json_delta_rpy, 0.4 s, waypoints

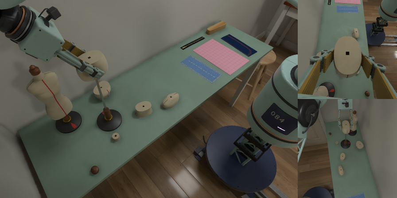R 672 -563 391, -55 7 -83, 13 99 0, 80. Camera 838 -38 858, -39 -47 -80, -77 64 0

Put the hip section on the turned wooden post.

{"arm": {"position": {"x": 0.1, "y": -0.1, "z": -148.1}, "rotation": {"roll": 0.0, "pitch": 0.1, "yaw": 0.0}, "grip": 0.39}}
